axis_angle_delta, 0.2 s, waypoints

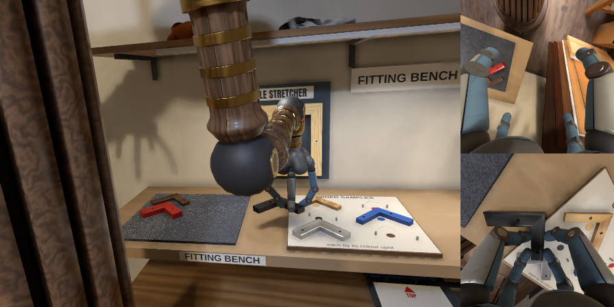R 555 -288 72, 0 0 -100, 13 -99 0, 39, tips 0 -29 178, 30 1 178, 1 29 178, -29 -1 178. L 384 385 343, 0 0 -100, -95 32 0, 195, tips 0 110 179, 110 0 179, 0 -110 179, -110 0 179. Base. Camera -313 -398 465, 92 31 -25, 31 -95 -7

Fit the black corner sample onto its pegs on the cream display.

right position: 1.5 -5.6 -0.5; rotation: -0.73 -0.57 -0.38 0.3; gripper: 2.3; thumb: 0.0 0.6 -0.3; index: -0.9 -0.7 -0.4; middle: -0.5 -0.8 -0.3; ring: 0.8 0.5 -0.3
left position: 0.0 0.0 0.0
base: 0.0 0.0 0.0
